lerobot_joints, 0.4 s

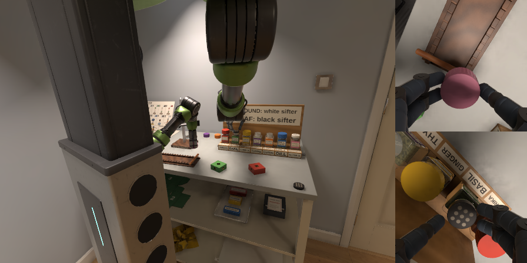R joints -32 49 50 -33 -77 -122, 699 103 129, 0 1 -100, -91 41 0, 40, tips 0 -30 145, 12 28 147, -12 27 147. L joints -9 -8 131 -30 -94 -139, 423 222 102, 0 0 -100, 74 67 0, 41, tips 0 29 145, 12 -29 147, -12 -28 146. Torso joints 629. Base. Camera -277 -403 478, 73 61 -31, 63 -78 -6
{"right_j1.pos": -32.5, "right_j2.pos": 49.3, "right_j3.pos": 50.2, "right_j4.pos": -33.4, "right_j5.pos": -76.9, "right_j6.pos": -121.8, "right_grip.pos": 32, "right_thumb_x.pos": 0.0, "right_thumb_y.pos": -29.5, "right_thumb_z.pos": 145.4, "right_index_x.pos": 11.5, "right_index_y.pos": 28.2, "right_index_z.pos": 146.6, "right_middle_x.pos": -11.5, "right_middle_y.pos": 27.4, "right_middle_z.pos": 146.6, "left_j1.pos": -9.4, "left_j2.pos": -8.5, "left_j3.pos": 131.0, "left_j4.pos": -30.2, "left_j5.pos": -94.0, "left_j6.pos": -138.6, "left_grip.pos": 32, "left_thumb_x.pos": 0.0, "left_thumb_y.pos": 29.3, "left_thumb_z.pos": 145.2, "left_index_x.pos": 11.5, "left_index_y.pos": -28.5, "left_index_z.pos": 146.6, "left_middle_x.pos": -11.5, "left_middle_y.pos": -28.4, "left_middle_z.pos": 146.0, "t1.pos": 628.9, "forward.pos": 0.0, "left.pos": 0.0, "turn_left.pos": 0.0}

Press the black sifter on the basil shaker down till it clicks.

{"right_j1.pos": -35.1, "right_j2.pos": 45.6, "right_j3.pos": 57.3, "right_j4.pos": -34.3, "right_j5.pos": -81.4, "right_j6.pos": -121.8, "right_grip.pos": 37, "right_thumb_x.pos": 0.0, "right_thumb_y.pos": -32.0, "right_thumb_z.pos": 145.4, "right_index_x.pos": 11.5, "right_index_y.pos": 31.5, "right_index_z.pos": 146.6, "right_middle_x.pos": -11.5, "right_middle_y.pos": 31.3, "right_middle_z.pos": 146.6, "left_j1.pos": -9.4, "left_j2.pos": -8.4, "left_j3.pos": 131.0, "left_j4.pos": -30.3, "left_j5.pos": -94.0, "left_j6.pos": -138.6, "left_grip.pos": 21, "left_thumb_x.pos": 0.0, "left_thumb_y.pos": 22.9, "left_thumb_z.pos": 143.8, "left_index_x.pos": 11.5, "left_index_y.pos": -22.8, "left_index_z.pos": 145.4, "left_middle_x.pos": -11.5, "left_middle_y.pos": -23.5, "left_middle_z.pos": 145.2, "t1.pos": 628.9, "forward.pos": 0.1, "left.pos": 0.0, "turn_left.pos": 0.0}
